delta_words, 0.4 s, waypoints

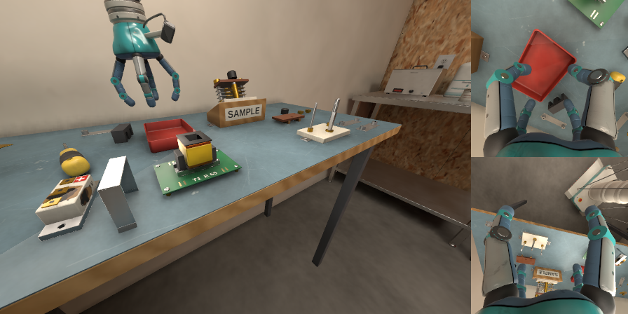R 318 -114 261, 0 100 0, -100 0 -3, 126, tips 0 -73 123, 72 0 123, 0 72 123, -72 0 123. L -184 49 371, 7 100 3, 34 1 -94, 76, tips 0 44 123, 44 0 123, 0 -45 123, -44 0 123. Base. Head -2 28. Camera 157, 0 47 88, 100 0 0

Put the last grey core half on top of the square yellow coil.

R right 0 L left 112 down 34 away 23 tipaway 1 cw 3 tipright 3 open 1t500500500i500500500m500500500r500500500 B500500500 E499500
